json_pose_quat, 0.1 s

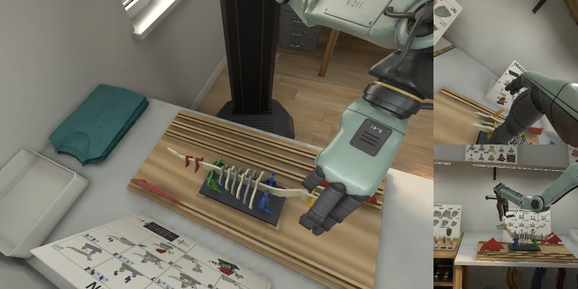R 786 156 258, 2 -16 -99, 85 -51 10, 115, tips 19 -12 148, 30 124 150, 8 123 150, -13 49 80. Base. Camera 936 26 656, -52 -17 -84, -10 99 -14
{"arm": {"position": [0.786, 0.156, 0.258], "rotation": [0.074, 0.869, 0.488, -0.032], "gripper": 0.115, "thumb": [0.019, -0.012, 0.148], "index": [0.030, 0.124, 0.150], "middle": [0.008, 0.123, 0.150], "ring": [-0.013, 0.049, 0.080]}, "base": [0.000, 0.000, 0.000]}

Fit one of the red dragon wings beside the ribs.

{"arm": {"position": [0.786, 0.156, 0.260], "thumb": [0.019, -0.011, 0.148], "index": [0.031, 0.123, 0.150], "middle": [0.008, 0.121, 0.150], "ring": [-0.013, 0.049, 0.079]}}
